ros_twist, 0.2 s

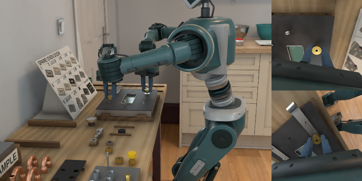R 307 -32 74, 1 0 -100, -98 19 -1, 26. L 426 144 82, 1 0 -100, 100 -2 1, 27. Base. Camera -224 1559 558, 33 -90 -28, -94 -34 -2

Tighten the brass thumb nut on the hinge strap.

right_twist: {linear: {x: 0.000, y: 0.000, z: 0.000}, angular: {x: 0.00, y: 0.00, z: 0.00}}
right_gripper: {position: 0.016}
left_twist: {linear: {x: 0.000, y: 0.000, z: 0.000}, angular: {x: 0.00, y: 0.00, z: 0.00}}
left_gripper: {position: 0.017}
cmd_vel: {linear: {x: 0.000, y: 0.000}, angular: {z: 0.00}}
